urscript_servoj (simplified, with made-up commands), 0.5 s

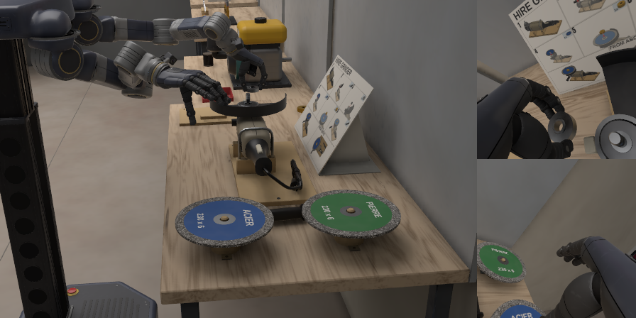R joints -45 66 77 133 -28 -64 -48, 456 -380 299, 46 -33 -82, 68 -47 57, 96, tips 15 -12 123, 21 106 124, 4 106 125, -13 107 122, -28 104 102. L joints 26 81 -78 80 43 -88 69, 620 145 199, 0 1 -100, -94 -34 0, 35, tips 15 -20 124, 24 -71 125, 6 -70 125, -10 -43 56, -22 -42 51. Torso joints 620. Base. Camera 417 -1705 738, 7 92 -39, 100 -9 -2
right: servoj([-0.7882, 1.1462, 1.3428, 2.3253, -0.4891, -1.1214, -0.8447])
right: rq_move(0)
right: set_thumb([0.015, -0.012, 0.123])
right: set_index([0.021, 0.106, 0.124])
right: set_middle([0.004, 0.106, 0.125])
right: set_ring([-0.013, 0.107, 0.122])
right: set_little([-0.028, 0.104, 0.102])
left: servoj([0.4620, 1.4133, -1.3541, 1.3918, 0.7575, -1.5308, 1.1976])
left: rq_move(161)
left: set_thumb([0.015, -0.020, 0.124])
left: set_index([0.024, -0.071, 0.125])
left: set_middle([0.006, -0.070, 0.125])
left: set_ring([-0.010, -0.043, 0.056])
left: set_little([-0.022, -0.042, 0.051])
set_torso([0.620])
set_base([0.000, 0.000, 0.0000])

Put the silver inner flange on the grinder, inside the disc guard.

right: servoj([-0.7875, 1.1493, 1.3389, 2.3256, -0.4935, -1.1234, -0.8450])
left: servoj([0.3449, 1.4448, -1.3086, 1.4379, 0.7989, -1.5692, 1.1568])
left: rq_move(199)
left: set_thumb([0.017, -0.041, 0.119])
left: set_index([0.023, -0.060, 0.123])
left: set_middle([0.006, -0.060, 0.121])
left: set_ring([-0.010, -0.044, 0.056])
set_base([0.000, 0.000, 0.0002])
